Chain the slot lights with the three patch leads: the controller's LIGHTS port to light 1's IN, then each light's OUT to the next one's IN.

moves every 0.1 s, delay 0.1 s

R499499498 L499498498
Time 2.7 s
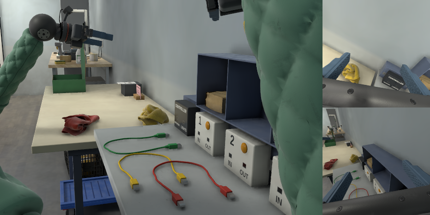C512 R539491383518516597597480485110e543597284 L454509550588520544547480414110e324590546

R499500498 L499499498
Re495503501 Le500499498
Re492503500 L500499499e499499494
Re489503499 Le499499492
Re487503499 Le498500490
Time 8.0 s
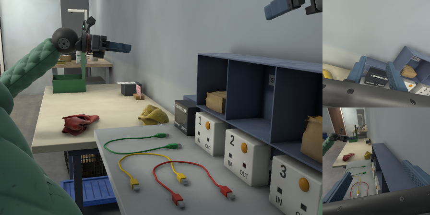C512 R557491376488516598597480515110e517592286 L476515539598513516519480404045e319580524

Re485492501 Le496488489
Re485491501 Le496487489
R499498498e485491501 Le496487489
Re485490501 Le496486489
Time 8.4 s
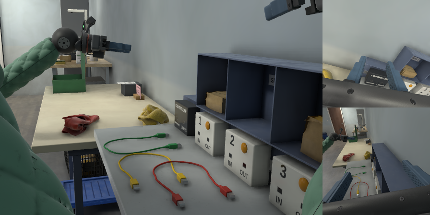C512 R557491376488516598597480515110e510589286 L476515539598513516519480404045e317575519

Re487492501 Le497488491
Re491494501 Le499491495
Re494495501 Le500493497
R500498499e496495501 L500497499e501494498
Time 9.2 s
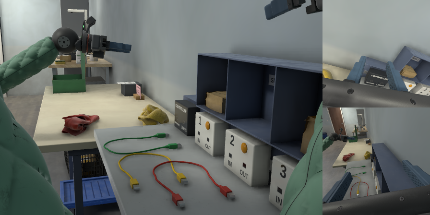C512 R557491376488516598597480515110e502585286 L476515539598513516519480404045e313568513

hold
L506486499499497489500e513514492
L513473496498495477496e527531480
L517463484498501467500e534538475
L517458470499509462494
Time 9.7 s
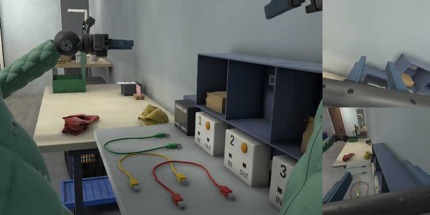C512 R557491376488516598597480515110e502585286 L479510539598498520519475405045e318574508

L512467465501513469500
L507479466503515479500
L503487468504516486500
L502490467504517489500e490442556
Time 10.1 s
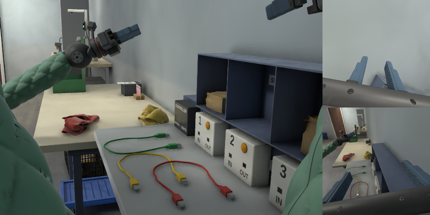C512 R557491376488516598597480515110e502585286 L485497526590457504492473404039e322574511

L504496463506519492500e497440555
R500499499 L505501461507520496500e504441551
L504505458508521499500e509443547
L504511457510522503500e514445544
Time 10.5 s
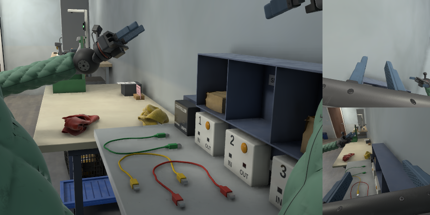C512 R557491376488516598597480515110e502585286 L487496511582447477464483408039e319550533

L504517454512524507500e520444542
L504522458512522511500e522448536
L503524465511518513500e521456529
L503525471511514514500e520465523
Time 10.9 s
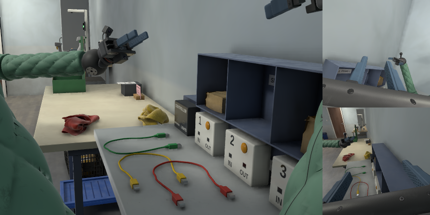C512 R557491376488516598597480515110e502584286 L489503493573460445437491423039e325529549

L503527473512512515500e522471519
L504530477512510517500e520474517
L503532481512508519500e520478514
L503531484512506519500e520484511
